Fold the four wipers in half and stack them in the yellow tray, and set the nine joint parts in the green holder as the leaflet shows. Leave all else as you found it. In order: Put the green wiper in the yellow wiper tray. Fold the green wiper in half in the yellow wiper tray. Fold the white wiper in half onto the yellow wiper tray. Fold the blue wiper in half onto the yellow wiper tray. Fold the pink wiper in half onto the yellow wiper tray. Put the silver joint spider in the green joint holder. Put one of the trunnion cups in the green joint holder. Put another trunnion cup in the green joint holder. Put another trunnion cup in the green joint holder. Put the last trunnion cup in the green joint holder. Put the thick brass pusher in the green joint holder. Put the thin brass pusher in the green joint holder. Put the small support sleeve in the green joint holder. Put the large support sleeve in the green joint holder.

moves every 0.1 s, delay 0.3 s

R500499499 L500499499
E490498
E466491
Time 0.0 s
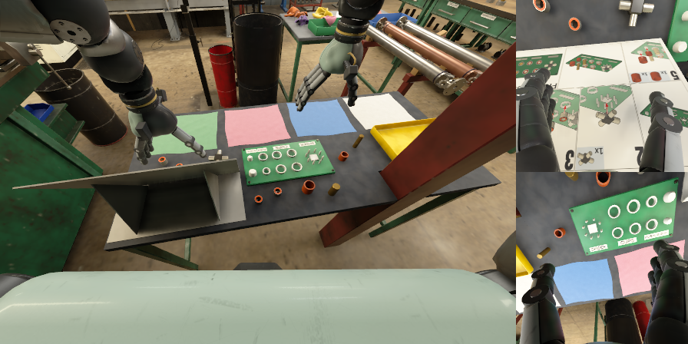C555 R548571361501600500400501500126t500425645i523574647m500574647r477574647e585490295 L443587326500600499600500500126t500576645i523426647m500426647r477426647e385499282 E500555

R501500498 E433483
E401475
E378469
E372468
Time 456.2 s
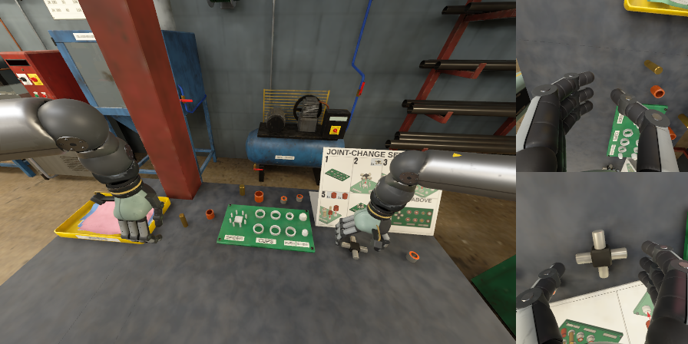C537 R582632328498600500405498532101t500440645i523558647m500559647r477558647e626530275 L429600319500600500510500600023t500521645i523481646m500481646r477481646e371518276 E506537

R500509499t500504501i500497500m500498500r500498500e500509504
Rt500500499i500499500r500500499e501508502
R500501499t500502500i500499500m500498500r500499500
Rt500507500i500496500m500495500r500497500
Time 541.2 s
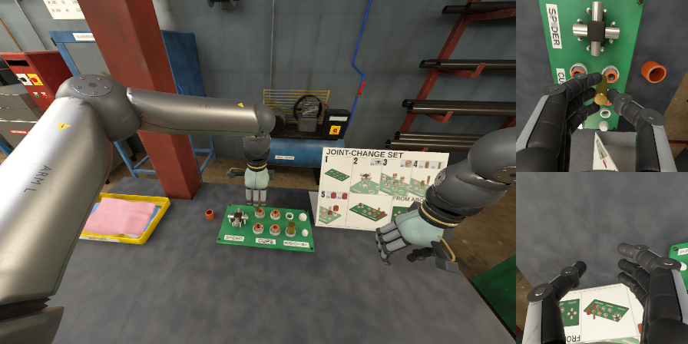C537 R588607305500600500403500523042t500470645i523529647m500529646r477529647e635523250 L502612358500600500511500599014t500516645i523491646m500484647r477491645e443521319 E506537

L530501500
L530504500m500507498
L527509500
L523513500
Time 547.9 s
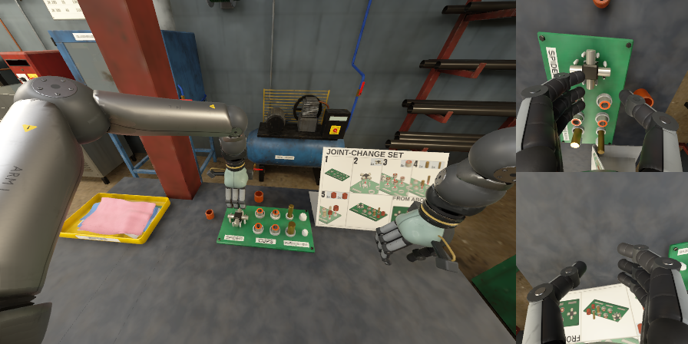C537 R588607305500600500403500523042t500470645i523529647m500529646r477529647e635523250 L477614362501600500511500599046t500533645i523469647m500469647r477469646e420521317 E506537

L466509500e479505494
L470514500
L475517500
L482517499
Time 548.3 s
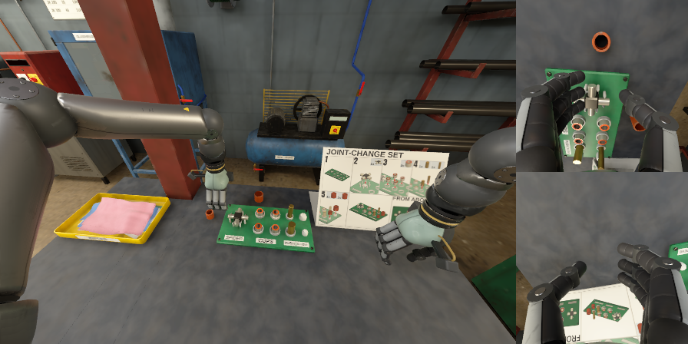C537 R588606305500600500403500523042t500470645i523529647m500529646r477529647e635523250 L463617362500600500511500599046t500533645i523469647m500469647r477469646e412521314 E506537

L488513499
L493506499
hold
hold
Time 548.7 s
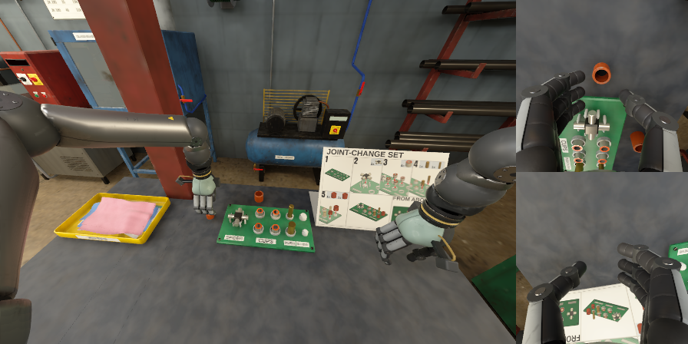C537 R589606305500600500403500523042t500470645i523529647m500529646r477529647e635523250 L452625362500600500511500599046t500533645i523469647m500469647r477469646e404526313 E506537

L500499499
hold
hold
L500500499
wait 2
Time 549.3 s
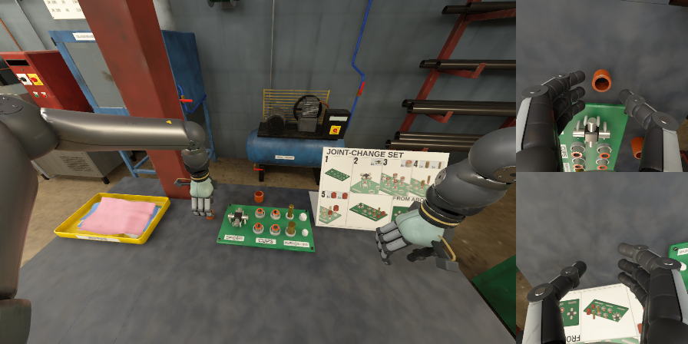C537 R589606305500600500403500523042t500470645i523529647m500529646r477529647e635523250 L451626362500600500511500599046t500533645i523469647m500469647r477469646e404526312 E506537

L500499500
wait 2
L499505499
L498510499
L498512499
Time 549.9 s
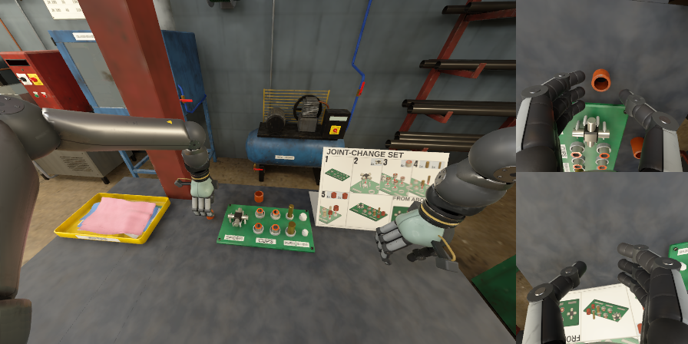C537 R589606305500600500403500523042t500470645i523529647m500529646r477529647e635523250 L451626363500600500511500599046t500533645i523469647m500469647r477469646e404526313 E506537

L498512499
L499512499
L499511498
L500506499
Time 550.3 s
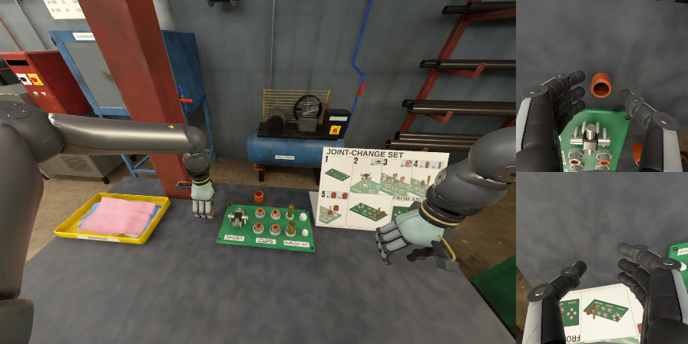C537 R589606305500600500403500523042t500470645i523529647m500529646r477529647e635523250 L451630363500600500511500599046t500533645i523469647m500469647r477469646e404528313 E506537

L500501499
hold
hold
Lt500498500i500502500m500502500r500502500
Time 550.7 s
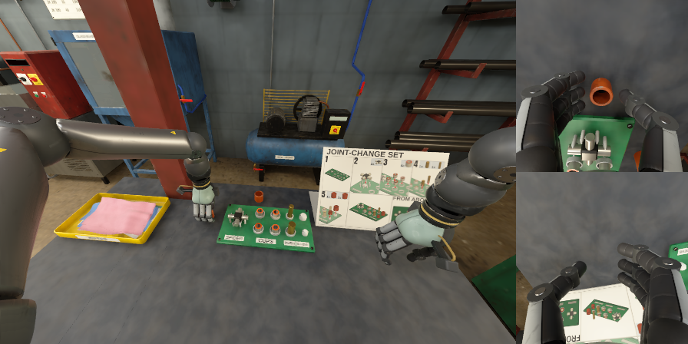C537 R589606305500600500403500523042t500470645i523529647m500529646r477529647e635523250 L451634363500600500511500599046t500533645i523469647m500469647r477469646e404531314 E506537

Lt500494500i500505500m500505500r500505500
Lt500491500i500509500m500509500r500508500
Lt500495500i500505500m500505500r500506500
Lt500495500i500505500m500505500r500505500
Lt500495500i500504500m500505500r500505500
